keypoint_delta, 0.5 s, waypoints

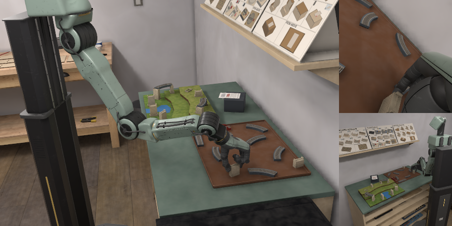R 207 827 1261, 0 100 -1, 91 0 42, 21, tips 20 29 149, 20 84 150, 8 53 89, -14 48 79. Base. Camera 876, -3 42 91, 100 6 0

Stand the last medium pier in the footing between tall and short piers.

R500500500516500507485500493t501514497i502487497m500500493r500500494 B500500500
